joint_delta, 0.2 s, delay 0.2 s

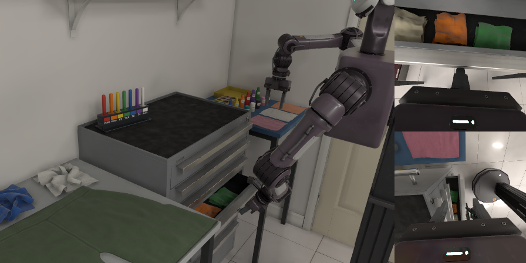R joints 120 63 -120 110 -79 15 43, 444 -293 1031, 0 10 -99, -100 -3 0, 60. L joints 29 20 -104 74 22 -55 -95, 395 32 637, 60 0 -80, -1 -100 0, 0. Torso joints 778. Base. Camera -98 1261 1545, 48 -79 -39, -84 -54 7

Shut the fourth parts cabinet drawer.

L520458479413535538505501 B500500500
